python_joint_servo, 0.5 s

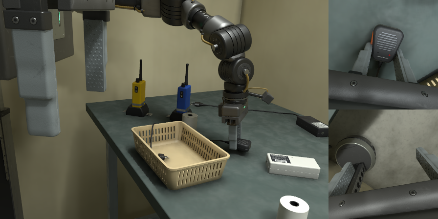R joints -16 127 18 115 -72 31 131, 396 -490 309, 0 0 -100, 0 -100 0, 110. L joints 90 -3 -120 55 -60 12 -49, 644 55 29, 11 -4 -99, -37 -93 -1, 38. Torso joints 768. Base. Camera 496 -737 387, -7 94 -33, 99 9 4
right.servo_j([-0.276, 2.212, 0.313, 2.012, -1.257, 0.536, 2.292])
right.gripper.move(0.110)
left.servo_j([1.570, -0.050, -2.097, 0.954, -1.041, 0.216, -0.860])
left.gripper.move(0.038)
torso.move(0.768)
base.move(0.000, 0.000, 0.000)

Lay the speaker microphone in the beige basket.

right.servo_j([-0.274, 2.211, 0.312, 2.011, -1.259, 0.538, 2.289])
left.servo_j([1.748, -0.007, -2.007, 1.177, -1.144, 0.240, -0.753])
left.gripper.move(0.028)
torso.move(0.767)
